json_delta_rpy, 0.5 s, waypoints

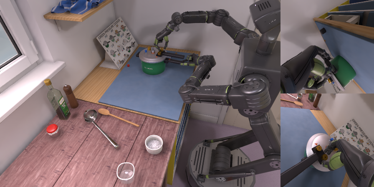R 586 -293 194, -1 -1 -100, 91 41 -1, 29, tips 15 25 124, 24 69 125, 7 69 125, -10 40 66, -21 39 60. L 419 -254 114, 95 2 -30, 7 96 27, 23, tips 15 -27 124, 24 -64 125, 7 -67 125, -10 -43 56, -22 -42 51. Base. Camera 230 899 877, 32 -67 -67, -93 -37 -7

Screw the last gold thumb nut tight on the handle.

{"right": {"position": {"x": 0.0, "y": 0.6, "z": -0.1}, "rotation": {"roll": 0.2, "pitch": -0.2, "yaw": 51.9}, "grip": 0.31, "thumb": {"thumb_x": 0.0, "thumb_y": -0.1, "thumb_z": 0.0}, "index": {"index_x": 0.0, "index_y": 0.1, "index_z": 0.0}, "middle": {"middle_x": 0.0, "middle_y": -0.3, "middle_z": 0.5}, "ring": {"ring_x": -0.1, "ring_y": 0.3, "ring_z": 0.5}, "little": {"little_x": -0.2, "little_y": 0.1, "little_z": -0.1}}, "left": {"position": {"x": -0.2, "y": 0.1, "z": 0.6}, "rotation": {"roll": -0.1, "pitch": 0.0, "yaw": 0.0}, "grip": 0.08, "thumb": {"thumb_x": -0.1, "thumb_y": -12.7, "thumb_z": -3.1}, "index": {"index_x": -0.9, "index_y": 2.8, "index_z": -0.8}, "middle": {"middle_x": -0.5, "middle_y": 9.4, "middle_z": -3.3}, "ring": {"ring_x": -0.1, "ring_y": -0.2, "ring_z": -0.2}, "little": {"little_x": 0.3, "little_y": 0.0, "little_z": -0.1}}}
